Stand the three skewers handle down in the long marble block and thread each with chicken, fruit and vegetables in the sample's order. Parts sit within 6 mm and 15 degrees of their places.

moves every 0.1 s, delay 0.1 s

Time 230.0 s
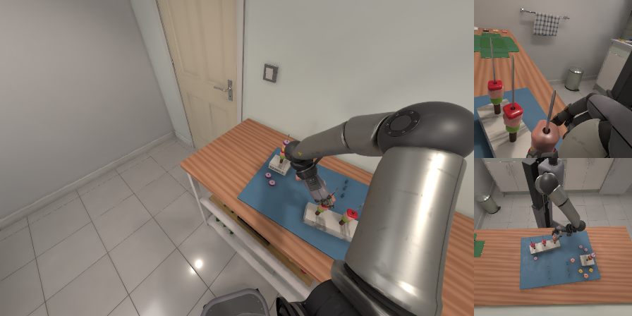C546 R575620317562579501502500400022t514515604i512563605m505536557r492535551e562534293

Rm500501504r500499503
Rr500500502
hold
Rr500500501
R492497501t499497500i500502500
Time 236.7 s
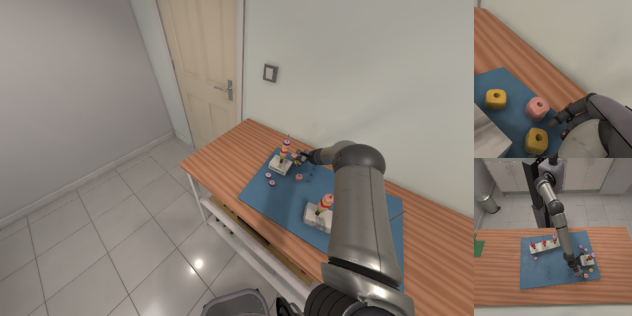C546 R578652390467593517545500589021t513516605i512562605m505537562r492534555e563566306

R497504500t500505500i500494500
Rt500504500i500494500
Rt500504500i501494500
R500497499t500505500i501494500
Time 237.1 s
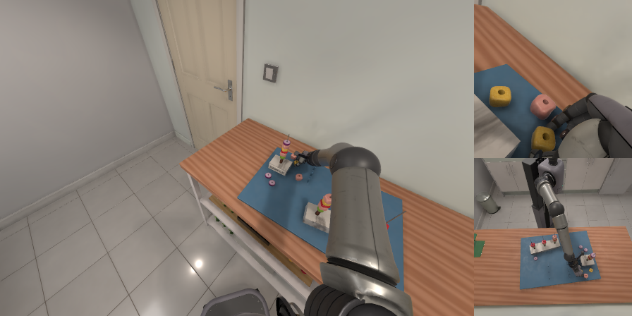C546 R578653390467593517545500589014t513520605i512556606m505537562r492534555e563567307

R502489497t500504499i501496499
R504478494t501509498i501490497m500500498r500500498
R510465485t501515496i502485495m500500497
R518457476t501516496i502485495r500500497
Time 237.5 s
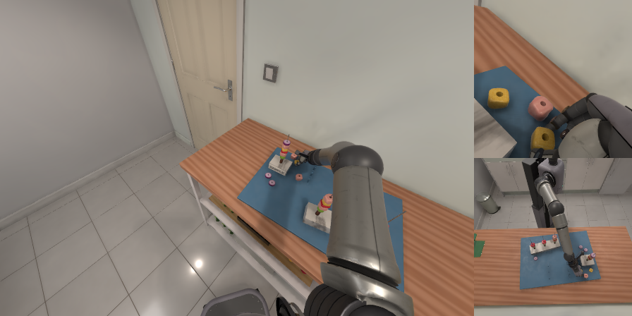C546 R579648388467593517545500589012t513521605i513554605m505537561r492534554e564561305

R526454467t501517495i502484495m500500497
R531457460r500500498
R533461456m500500497r500500498
R534464454r500500498
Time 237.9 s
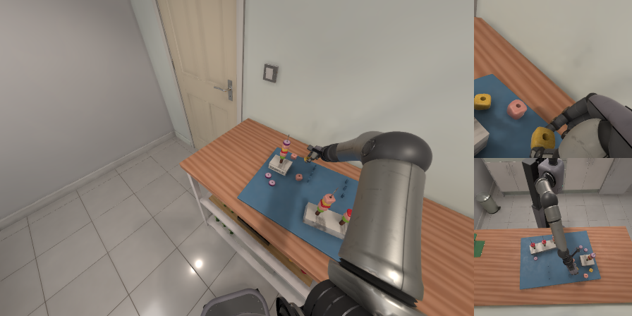C546 R589633377467593517545499589010t513523604i513554606m505537558r492534551e572546295

R534466452e514467465
R533467451i503484494m500500498r500500498e510469465
R530467449e506469464
R527466448e502470464
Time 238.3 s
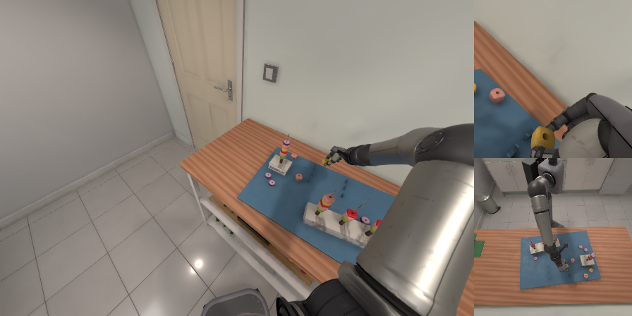C546 R600622360467593517545500589010t513523604i513553605m506537555r492534549e577535282

R523466445m500500498r500501498e492469469
R519466444e481469477
R515466443e472470485
R511466443e466473492
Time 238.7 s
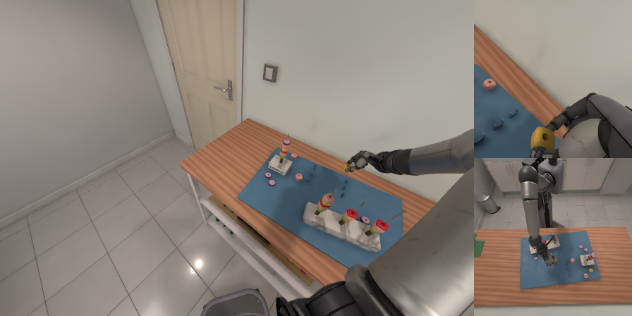C546 R607612344467593517545500589010t513522604i513553605m506537553r492535547e572524272

R508466442m500501499r500501500e463477498
R505467441e462481503
R504469440e465487507
R505473439e471494511
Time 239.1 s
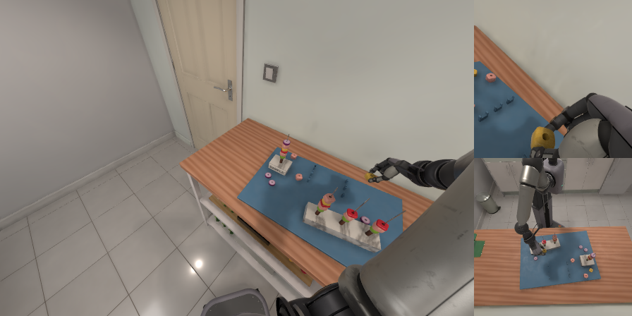C546 R610602324467593517546500589011t513522604i513553605m506538553r492536547e560517272

R506480441e481501516
R507488445e491507519
R507497456e501508514
R506503468e508506505
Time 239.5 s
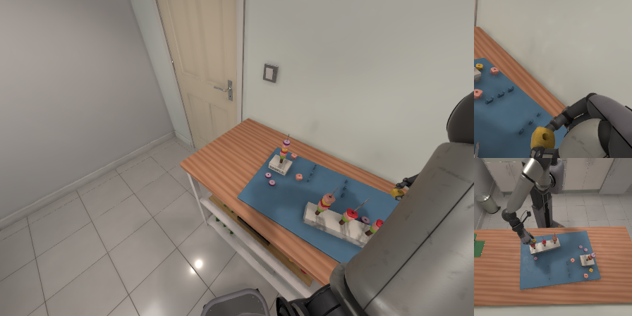C546 R613596305467593518546499589011t513522604i513553605m506538552r492536547e556518276

R503504482
hold
hold
hold
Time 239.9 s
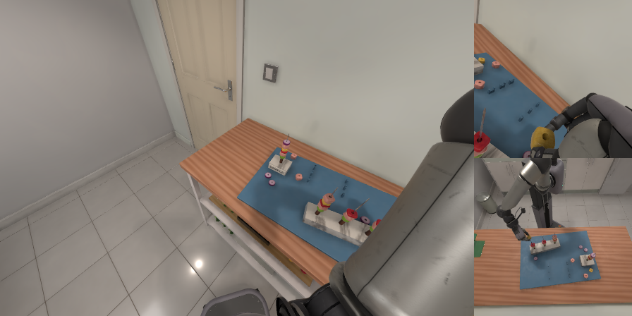C546 R614597298467593517545500589011t513522604i513553605m506538552r492536547e558518276

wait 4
R499500500
hold
hold
R500502501t503524492i504477491m500500501
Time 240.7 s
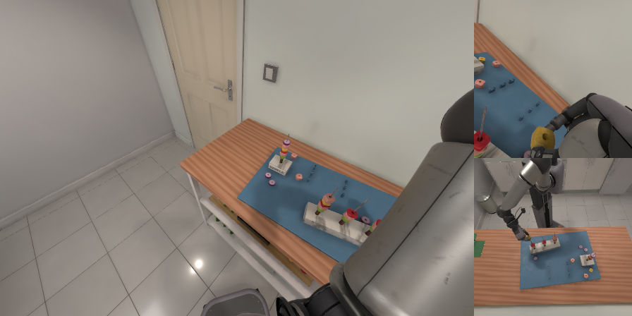C546 R614597298467593517545500589011t513522604i513553605m506538552r492536547e558518276

R501505501t504529488i505472487
R501509501t504530487i506472486
R500511500t503530487i506471486
R499514500m500500499
